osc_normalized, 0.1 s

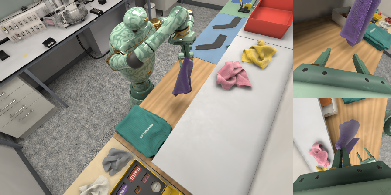R 512 -59 490, 30 0 -96, -95 -4 -30, 5. L 453 108 209, 49 -68 -55, -81 -58 0, 70. Base. Camera 778 -680 1054, -42 39 -82, 80 59 -12

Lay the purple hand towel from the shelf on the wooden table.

[0.000, 0.000, 0.000, 0.000, 0.000, 0.000, 0.99, 0.000, 0.000, 0.000, 0.000, 0.000, 0.000, -0.28, 0.000, 0.000, 0.000]
